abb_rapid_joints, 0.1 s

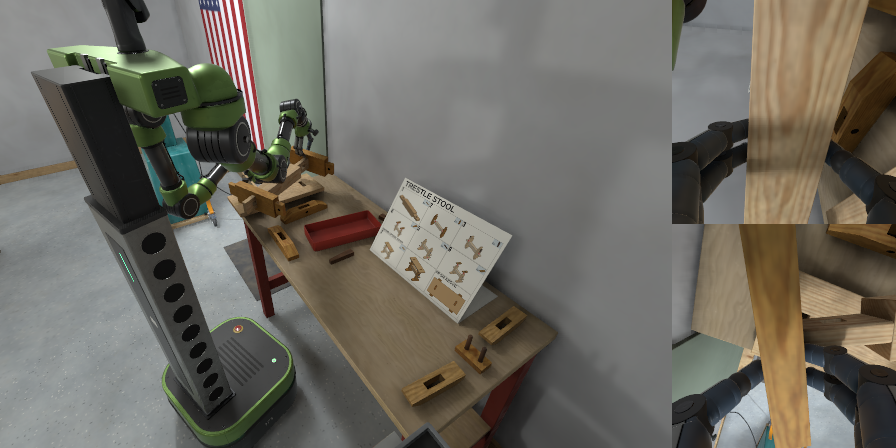R joints -32 48 68 -14 -75 -157, 695 136 201, 4 5 -100, -99 -15 -5, 28, tips 0 -22 144, 12 22 146, -12 22 147. L joints 15 0 109 48 -104 -81, 486 102 144, 19 -98 -7, 2 8 -100, 50, tips 0 35 145, 12 -31 146, -12 -32 146. Torso joints 592. Base. Camera -333 -956 833, 61 54 -57, 65 -76 -2
T_ROB_R: MoveAbsJ [-32.0,47.6,68.0,-14.3,-74.8,-157.0], vmax, fine, tool0;
T_ROB_R: g_MoveTo 27.5;
T_ROB_R: Set_thumb [0.0,-22.4,144.4];
T_ROB_R: Set_index [11.5,22.1,146.3];
T_ROB_R: Set_middle [-11.5,22.4,146.6];
T_ROB_L: MoveAbsJ [14.6,-0.4,109.1,47.7,-104.2,-80.6], vmax, fine, tool0;
T_ROB_L: g_MoveTo 49.6;
T_ROB_L: Set_thumb [0.0,35.1,145.0];
T_ROB_L: Set_index [11.5,-31.2,146.0];
T_ROB_L: Set_middle [-11.5,-32.0,146.3];
Set_torso [592.0];
Set_base [0.0,0.0,0.0];

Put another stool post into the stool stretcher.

T_ROB_R: MoveAbsJ [-32.5,45.7,71.6,-14.1,-77.6,-157.0], vmax, fine, tool0;
T_ROB_R: g_MoveTo 12.8;
T_ROB_R: Set_thumb [0.0,3.8,133.3];
T_ROB_R: Set_index [11.5,0.3,138.3];
T_ROB_R: Set_middle [-11.5,-0.9,137.7];
T_ROB_L: MoveAbsJ [14.6,-0.2,109.1,48.0,-104.5,-80.0], vmax, fine, tool0;
T_ROB_L: g_MoveTo 35.1;
T_ROB_L: Set_thumb [0.0,4.1,134.9];
T_ROB_L: Set_index [11.5,-9.9,139.4];
T_ROB_L: Set_middle [-11.5,-10.1,140.4];
